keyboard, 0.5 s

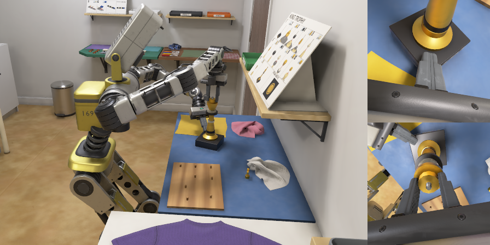R 145 516 1440, 0 100 -1, 94 0 -35, 30. L 126 700 1498, 24 63 -74, -95 1 -31, 0. Base. Camera 751, 1 41 91, 100 -2 0

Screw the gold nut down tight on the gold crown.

R> r1 e43 x6 L> z4
